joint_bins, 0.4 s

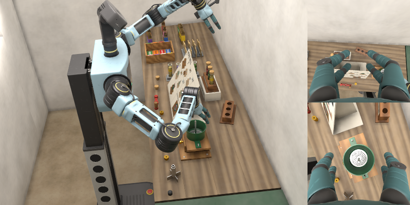R joints 58 42 -76 115 -114 71 -91, 424 -48 996, 13 35 -93, 94 -33 0, 112, tips 19 -65 131, 19 66 131, -19 65 131, -19 -66 131. L joints 102 42 -63 89 -105 105 -46, 569 228 1353, 50 2 -87, 5 -100 0, 39, tips 19 27 131, 19 -28 131, -19 -27 131, -19 27 131. Torso joints 820. Base. Camera 211 -1458 2175, 1 80 -60, 99 -7 -8

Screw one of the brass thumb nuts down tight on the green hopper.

129 128 129 128 129 129 128 254 128 128 128 128 128 128 128 128 128 128 128 128 128 128 128 128 128 128 128 88 128 128 128 128 128 128 128 128 128 128 128 128 128 128 128 128
